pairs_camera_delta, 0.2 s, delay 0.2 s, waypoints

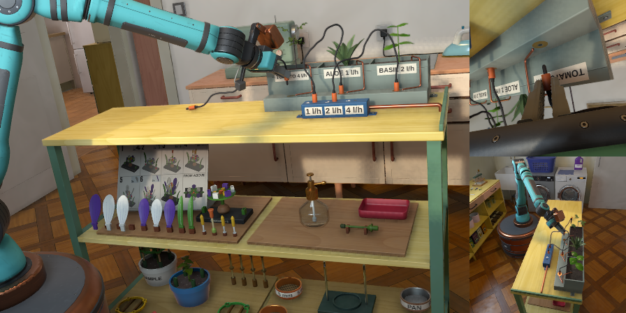R 146 -244 1572, 73 24 63, -62 -12 77, 12. Camera 1154, -14 -94 -31

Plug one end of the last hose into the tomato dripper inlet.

position x=+12 y=+7 z=+11 rotation rx=+2.5 ry=+1.6 rz=+0.3 grip=-12
